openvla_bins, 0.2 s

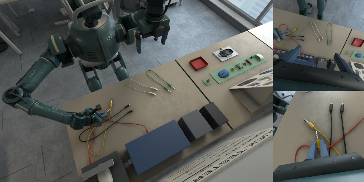R -196 142 836, 36 1 93, 79 52 -31, 12. L 64 -197 602, 0 49 87, 90 -39 22, 110. Base. Camera 813, 0 -49 -87

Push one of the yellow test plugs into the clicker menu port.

127 123 108 128 135 140 0 128 128 128 128 128 128 255 128 128 128
